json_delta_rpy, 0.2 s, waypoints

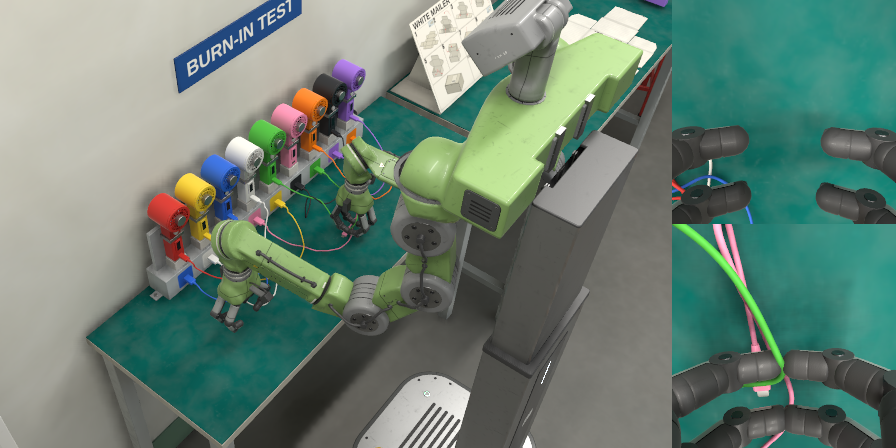R 436 -94 23, -1 5 -100, -99 -10 0, 0, tips 19 -8 132, 18 7 132, -18 5 132, -18 -6 132. L 429 338 110, 0 0 -100, 0 100 0, 39, tips 19 27 130, 18 -27 131, -18 -27 131, -18 27 131. Base. Camera -345 1065 1531, 40 -55 -73, -79 -61 3

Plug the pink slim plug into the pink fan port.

{"right": {"position": {"x": 42.1, "y": -5.5, "z": 0.0}, "thumb": {"thumb_x": -0.1, "thumb_y": 8.3, "thumb_z": -5.3}, "index": {"index_x": 0.0, "index_y": -11.6, "index_z": -6.4}, "middle": {"middle_x": 0.0, "middle_y": -10.5, "middle_z": -6.8}, "ring": {"ring_x": 0.0, "ring_y": 10.5, "ring_z": -6.8}}, "left": {"position": {"x": 0.7, "y": -0.2, "z": -0.5}, "thumb": {"thumb_x": 0.0, "thumb_y": 0.6, "thumb_z": 0.6}, "index": {"index_x": 0.0, "index_y": -0.6, "index_z": 0.0}, "middle": {"middle_x": 0.0, "middle_y": 0.1, "middle_z": 0.0}, "ring": {"ring_x": 0.0, "ring_y": 0.1, "ring_z": 0.1}}, "base": {"forward": 0.6, "left": 0.0, "turn_left": 0.0}}
